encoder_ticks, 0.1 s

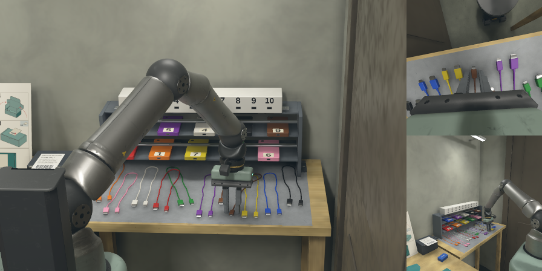R joints 33 57 3 79 -8 51 160, 538 -313 14, -14 1 -99, 10 100 0, 21. Torso joints 587. Camera -1126 -412 978, 91 9 -40, 9 -100 -3
2419,2701,2080,2948,1962,2626,3867,21,587

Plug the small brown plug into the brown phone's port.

2418,2700,2079,2950,1962,2626,3868,26,587
